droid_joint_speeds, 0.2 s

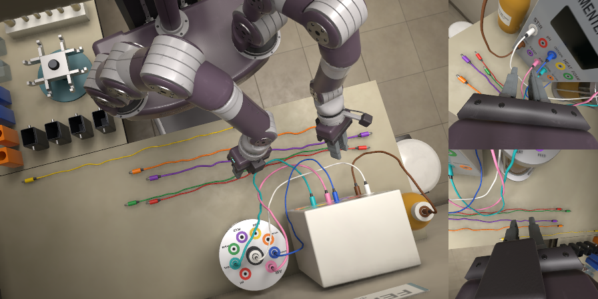R joints -46 29 0 119 147 -38 -112, 362 14 278, 23 -24 -94, 4 -96 26, 25. L joints 21 4 49 119 -18 -34 -153, 421 284 231, 66 6 -75, 39 -88 27, 25. Torso joints 794. Base. Camera 438 -78 1343, -13 6 -99, 41 91 0

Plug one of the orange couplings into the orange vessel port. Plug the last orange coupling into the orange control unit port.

[0.33, 0.04, 0.17, 0.34, 0.28, 0.11, -1.22, 0.74, -0.09, -0.06, 0.10, 0.07, 0.94, 0.19, -0.15, 0.73, 0.000, 0.000, 0.000, 0.00]
